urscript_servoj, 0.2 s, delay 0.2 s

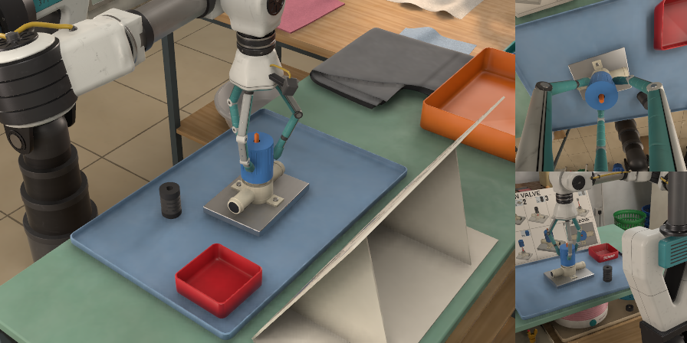R joints 110 23 -91 113 103 -89 -132, 507 32 105, 0 0 -100, -75 -67 0, 49, tips 0 -30 199, 27 16 199, -27 15 199. Torso joints 280. Camera 1081 -842 843, -44 67 -59, 84 54 -1
servoj([1.9138, 0.3989, -1.5881, 1.9768, 1.8059, -1.5545, -2.2975])
rq_move(183)
set_thumb([0.000, -0.030, 0.199])
set_index([0.027, 0.016, 0.199])
set_middle([-0.027, 0.015, 0.199])
set_torso([0.280])

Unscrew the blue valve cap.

servoj([1.8883, 0.3978, -1.5547, 1.9806, 1.7896, -1.5884, -2.6487])
rq_move(205)
set_thumb([0.000, -0.010, 0.194])
set_index([-0.001, -0.001, 0.190])
set_middle([0.002, 0.001, 0.189])
